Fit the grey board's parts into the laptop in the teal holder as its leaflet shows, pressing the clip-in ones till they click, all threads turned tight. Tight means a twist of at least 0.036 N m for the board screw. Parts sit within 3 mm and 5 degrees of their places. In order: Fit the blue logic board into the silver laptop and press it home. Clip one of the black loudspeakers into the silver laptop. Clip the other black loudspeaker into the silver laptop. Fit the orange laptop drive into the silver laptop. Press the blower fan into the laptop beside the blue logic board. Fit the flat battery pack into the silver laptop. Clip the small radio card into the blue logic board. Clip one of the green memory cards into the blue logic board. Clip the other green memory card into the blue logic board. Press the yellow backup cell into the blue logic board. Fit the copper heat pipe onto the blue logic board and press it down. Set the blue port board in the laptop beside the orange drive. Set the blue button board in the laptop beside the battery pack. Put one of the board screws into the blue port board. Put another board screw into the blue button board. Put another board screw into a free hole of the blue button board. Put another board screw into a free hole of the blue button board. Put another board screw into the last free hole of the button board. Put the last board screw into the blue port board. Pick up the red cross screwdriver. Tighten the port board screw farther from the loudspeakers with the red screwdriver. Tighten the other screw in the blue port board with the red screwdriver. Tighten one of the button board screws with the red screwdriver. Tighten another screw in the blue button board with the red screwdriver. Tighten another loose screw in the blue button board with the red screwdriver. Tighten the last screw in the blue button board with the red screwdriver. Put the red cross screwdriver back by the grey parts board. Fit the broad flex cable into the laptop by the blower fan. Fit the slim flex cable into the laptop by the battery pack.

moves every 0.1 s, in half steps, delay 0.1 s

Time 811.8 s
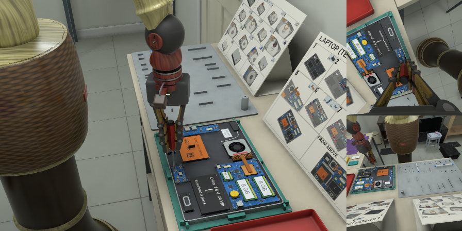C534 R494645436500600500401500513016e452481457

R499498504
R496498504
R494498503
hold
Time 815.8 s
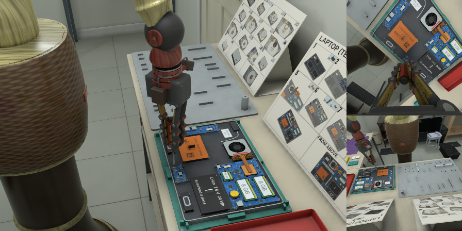C534 R494644436501600500591499458016e452480457

R499496501500392500500
R499498501500390500500
R496496502499390499500
R496496502499390499500
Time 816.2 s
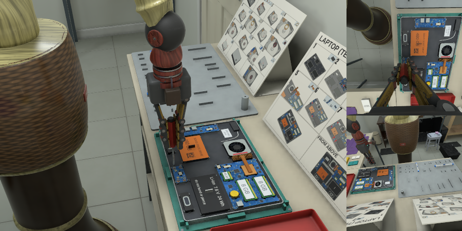C534 R494644436500600500594500534016e452480457

R496496502499390499500
R499496501499390501500
R499496501499390501500
R499496501499390499500
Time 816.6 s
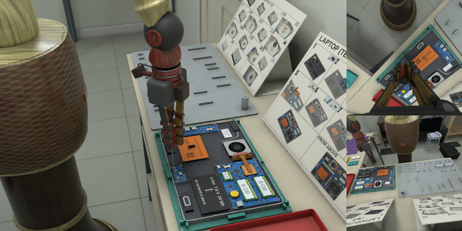C534 R493644436500600500542500591016e452480457

R497498500499392499500
R496496502499392499500
R497496500500390500500
R497496500500390500500
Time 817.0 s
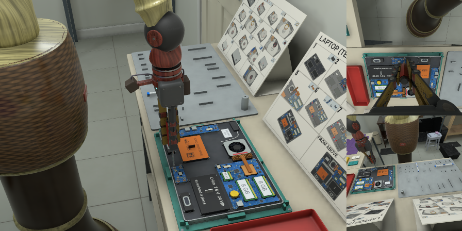C534 R494644436500600500466500594016e451480457

R499498501499390499500
R499498501499390499500
R497496503497398500500
R499496501497434500500
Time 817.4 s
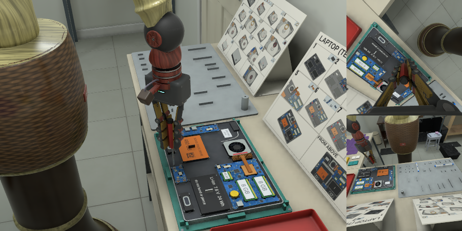C534 R494644436501600500409500542016e451480457

R497496503
R496496502500496500500
hold
hold
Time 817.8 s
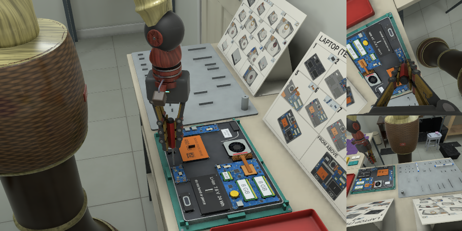C534 R494644436500600499401500514016e451480457

R499496501
hold
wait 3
R500502503
R500506503
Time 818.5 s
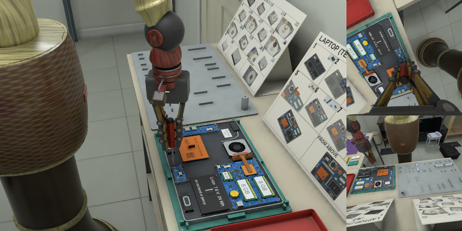C534 R494644436500600500401500514016e451480457

R499506504
R499502501
hold
R499498499
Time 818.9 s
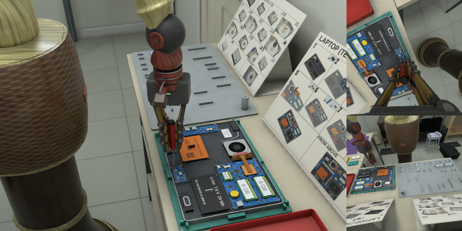C534 R494645436500600500401500514016e452481457

R499498501
R499498504
R496498504
R494500503
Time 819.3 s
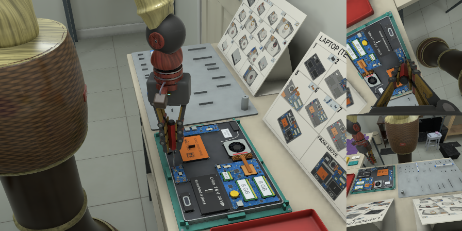C534 R494645436500600499401500514016e452481457

hold
R497502503500506500500
R497502503501542501500
R497502503503584500500
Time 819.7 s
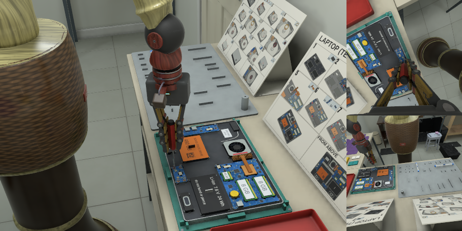C534 R494645436501600500401501516016e452481457

R497502503503606500500
R497502503501610499500
R497502503501610499500
R497502503501610499500
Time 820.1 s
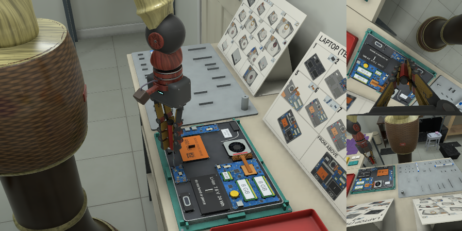C534 R494645436500600500432500573016e452481457

R497502503503610500500
R499502504503610500500
R499502504501610499500
R499502504501610499500
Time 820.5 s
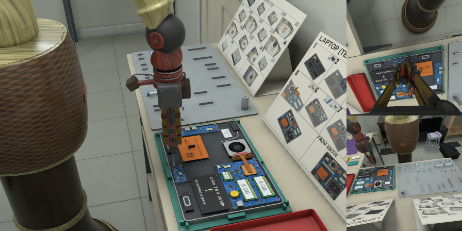C534 R494645436500600500503500600016e453481457

R499502504501610499500
R499502504501610499500
R497502503503610497500
R497502503503612497500
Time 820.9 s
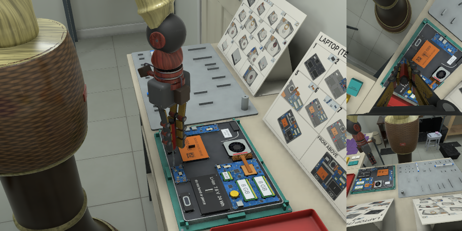C534 R494645436500600499572501569016e453481457

R499500501501612499500
R500498503501610499500
R499498501501610499500
R499498501501610499500
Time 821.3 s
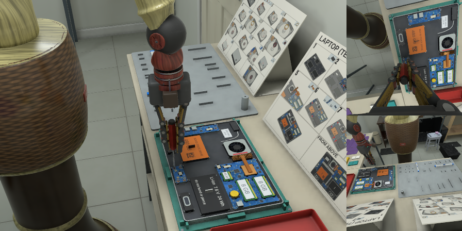C534 R494646436500600500600500497016e453481457

R499498501501610499500
R499498501501610499500
R499498501501610499500
R499498501501610499500
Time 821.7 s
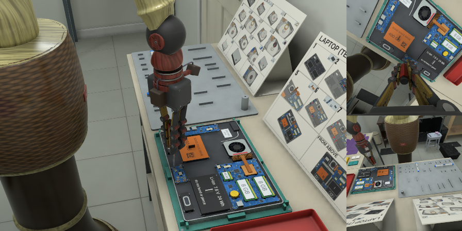C534 R494646436500600500569500427016e453481457

R499498501500608500500
R499496501500602500500
R499490501500566500500
R497484503501520499500
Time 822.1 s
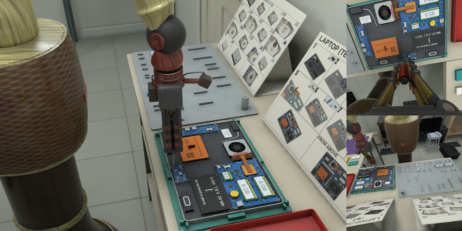C534 R494646436500600500499500400016e453481457

R497484503501460499500
R497490503499416499500
R499496501499394499500
R499498501500392500500
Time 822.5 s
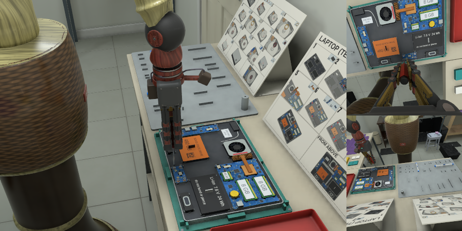C534 R494644436501600500517500402016e452480457

R499498501499392501500
R497496503497392500500
R497496503499390499500
R497496503500390500500
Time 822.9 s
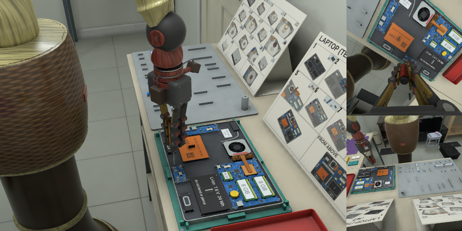C534 R494644436500600500581500442016e452480457

R497496503500390500500
R499496501500390500500
R497496500499390499500
R496496502499392499500
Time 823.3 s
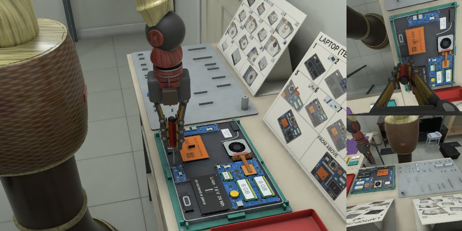C534 R494644437500600500599500517016e452480457

R496496502499392499500
R496496502499390501500
R497496500499390501500
R499498501499390499500
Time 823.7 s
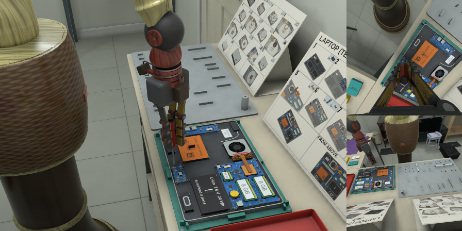C534 R494644437500600500558500581016e452480457

R499498501499390499500
R496496502499390499500
R497494500497390500500
R497496500499392501500
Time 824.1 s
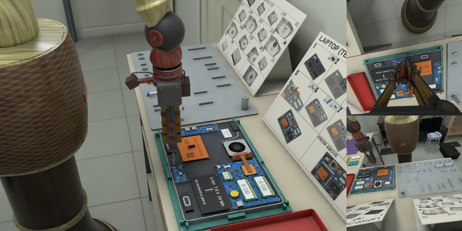C534 R494644437501600500483500599016e451480457

R499498501500392500500
R499498501500390500500
R499496501499390499500
R499496501499398499500
